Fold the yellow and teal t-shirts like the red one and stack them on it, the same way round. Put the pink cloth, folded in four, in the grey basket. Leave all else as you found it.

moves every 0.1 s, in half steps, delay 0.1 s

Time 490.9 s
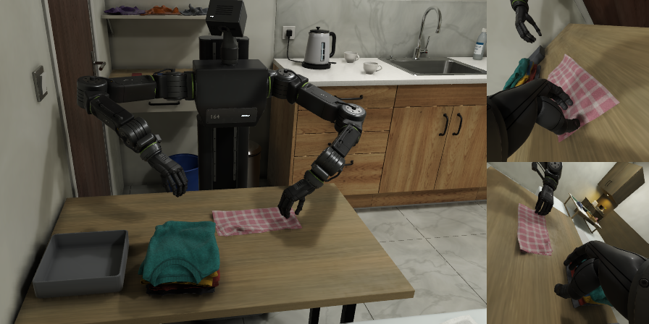C525 R454653528512599493588486456037t512515604i518564605m503564605r489564602l476566592e381602597 L543678540495600499598505521027t513480605i518441605m503441605r489440602l477439592e599625609

R459496510501468502500m500501500 L501514502
R467498507501474502500t500499500i500501500m500501500 L501514502e497500499
R477498506500480500500e503498497 L501512502
R484498503500488500500 L501510502
hold
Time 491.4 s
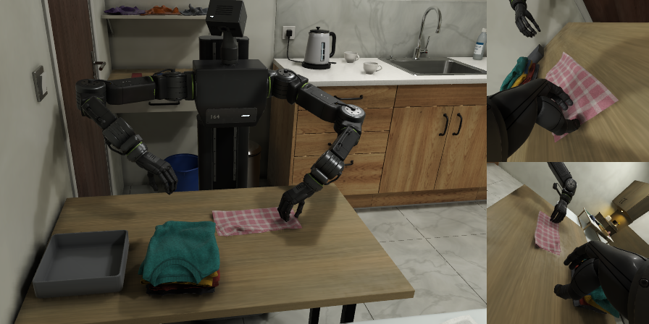C525 R446653530513599496596486475039t512514604i518565605m503565605r489566602l476568592e379604598 L542681540495600499598505521027t513480604i518441605m503441605r489440602l477439592e598625608

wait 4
Lt500500501
hold
R503498501
hold
hold
L499506503t500497500i500502500r500505500l500505500
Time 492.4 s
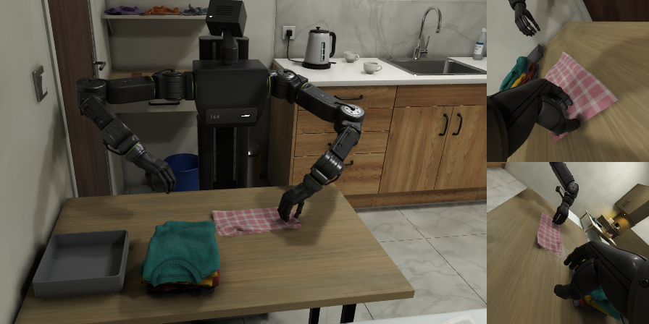C525 R445653530513599497596486477040t512514604i518565605m503565605r489566602l476568592e380603598 L542681540496600499598504521026t513480605i518441605m503441605r489440602l477439592e598625608

L498506501499500503500t501491498i500505499m500502499r500506500l500506500
L496506501499500504500t501483495i500509498m500504499
Lt503475491i499512496m500507498r500503500l500503499
L496502501499500504500t503475489i499513496m500508498r500502500
L496500501499500504500i499511496m500507498r500502500l500502500
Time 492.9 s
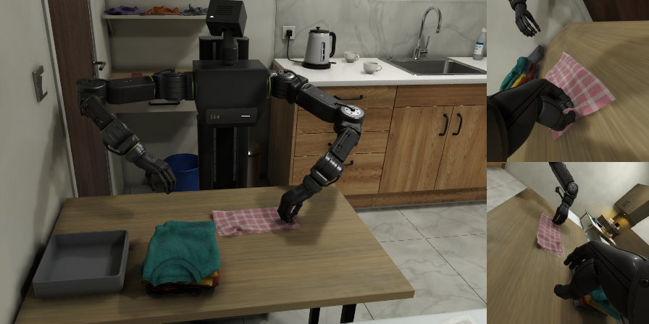C525 R445653530513599497596486477040t512514604i518565605m503565605r489566602l476568592e380603598 L542682539494600499598506521001t514462600i517450603m503446604r489447602l477445592e598626608

L496500501t502486493i500511496r500503500l500503500
L496500501499500504500t502489495i500511496m500504499r500503500
L498500501499500503500t502492497i500510497m500503500r500503500l500503500
Lt501495499i500509498r500503500l500502500
Lt500499500i500508498m500501500l500502500
